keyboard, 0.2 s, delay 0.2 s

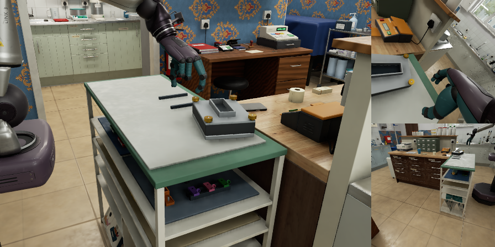R 7 250 851, 1 100 0, 82 -1 -57, 70, tips 15 4 124, 24 89 125, 7 89 125, -10 40 66, -21 39 59. Base. Camera 1294, 1 40 92, 100 -2 0

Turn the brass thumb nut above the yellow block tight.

esc
